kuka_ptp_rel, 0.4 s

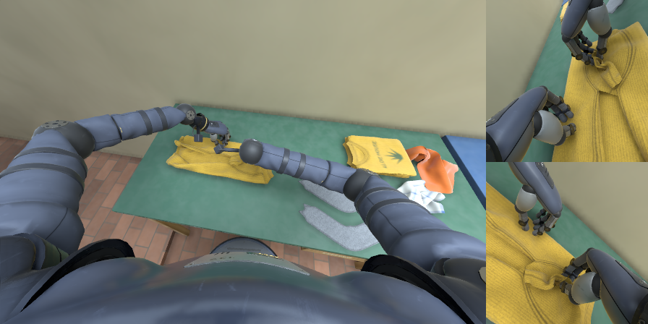R joints 48 18 -76 103 15 -90 78, 496 4 835, 0 0 -100, 100 -4 0, 1, tips 16 42 122, 21 58 125, 4 57 125, -12 53 122, -28 55 109. L joints 71 38 -97 78 103 -37 -39, 579 126 818, 0 -1 -100, -39 92 -1, 8, tips 15 -34 124, 21 -58 125, 4 -58 125, -12 -53 122, -28 -54 109. Torso joints 712. Base. Head 3 58. Camera 119 3 1409, 53 3 -85, 5 -100 0

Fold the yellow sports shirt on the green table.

R: PTP_REL {A1 0.16, A2 -0.01, A3 0.24, A4 -0.93, A5 0.21, A6 0.80, A7 -0.46}
R: GRIP(21.3)
R: SET_thumb({thumb_x -0.9, thumb_y -15.3, thumb_z 3.5})
R: SET_index({index_x 0.3, index_y 9.5, index_z 1.8})
R: SET_middle({middle_x -0.1, middle_y 7.3, middle_z 0.9})
R: SET_ring({ring_x 0.0, ring_y 5.9, ring_z -0.1})
R: SET_little({little_x 0.0, little_y 6.0, little_z 0.0})
L: GRIP(10.2)
